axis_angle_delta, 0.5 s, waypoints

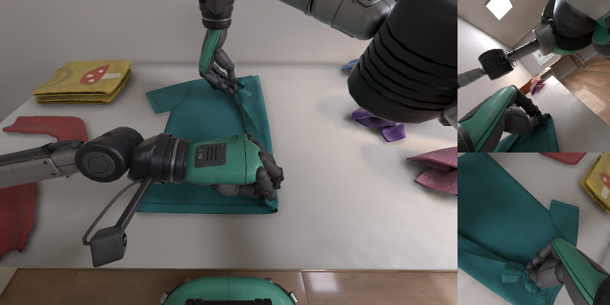R 639 -6 837, 0 -58 -82, -6 82 -58, 0, tips 15 39 124, 21 50 126, 5 50 125, -12 47 122, -27 49 110. L 351 -63 834, -1 -62 -78, -1 78 -62, 0, tips 14 -39 124, 22 -49 125, 6 -50 126, -12 -47 122, -27 -49 109. Base. Head 0 32. Camera 246 0 1085, 59 0 -81, 0 -100 0

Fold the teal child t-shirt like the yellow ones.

right position: 0.1 0.6 -0.2; rotation: 0.97 -0.10 -0.21 4.4; gripper: 3.8; thumb: 0.1 -1.9 0.0; index: 0.0 2.3 0.0; middle: -0.1 2.2 0.0; ring: 0.0 2.3 0.0; little: -0.1 2.2 0.0
left position: 0.0 0.5 0.0; rotation: 1.00 0.02 0.01 4.2; gripper: 3.7; thumb: 0.1 1.9 0.0; index: -0.2 -2.3 0.0; middle: -0.2 -2.1 -0.1; ring: 0.0 -2.3 0.0; little: -0.1 -2.2 0.0
base: 0.0 0.0 0.0
